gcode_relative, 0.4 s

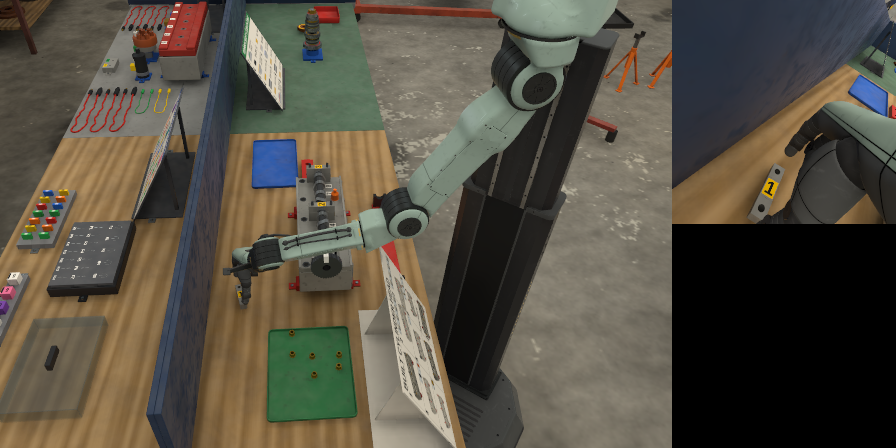R 424 -540 68, 15 -11 -98, -58 -82 0, 58, tips 19 3 149, 19 108 150, 8 52 89, -14 48 79. Base. Camera 1145 248 1247, -62 -41 -67, -56 83 2

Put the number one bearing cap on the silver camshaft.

G91 G1 X-0.9 Y-1.2 Z-4.6 A-0.2 B-0.4 C-2.0 S57.8
